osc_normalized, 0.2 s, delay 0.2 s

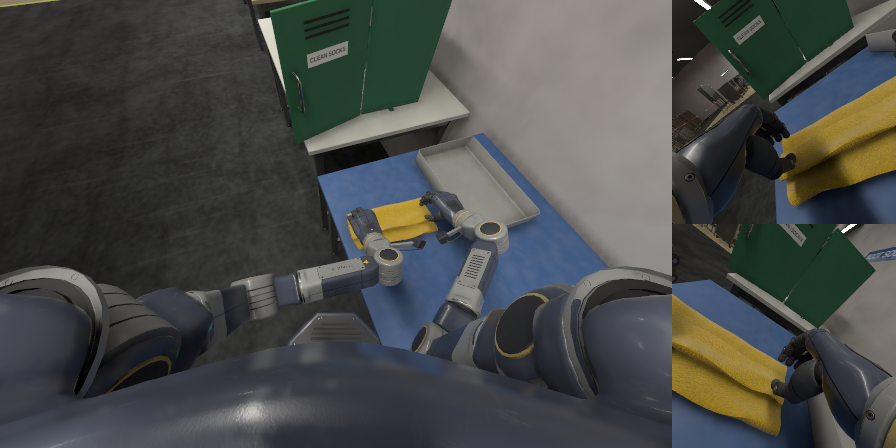R 493 -303 69, 35 16 -92, 89 25 38, 30, tips 15 25 124, 21 70 125, 4 71 125, -13 71 121, -27 73 109. L 435 -95 70, 38 4 -92, -89 -26 -38, 28, tips 16 -28 123, 21 -69 125, 4 -72 125, -13 -70 121, -28 -72 109. Base. Head 0 62. Camera 97 -1 716, 47 0 -88, 0 -100 0

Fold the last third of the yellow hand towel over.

[0.018, 0.007, 0.003, -0.020, 0.149, 0.000, 0.54, -0.002, 0.009, 0.004, 0.000, -0.032, 0.000, 0.000, -0.011, 0.002, 0.000, -0.009, 0.000, 0.000, -0.009, 0.000, 0.030, -0.001, 0.000, -0.060, 0.151, 0.005, 0.56, 0.004, -0.056, -0.011, 0.000, 0.021, 0.000, 0.000, 0.005, 0.002, 0.000, 0.008, 0.000, 0.000, 0.007, 0.000, 0.000, 0.000, 0.000, 0.000, 0.000]
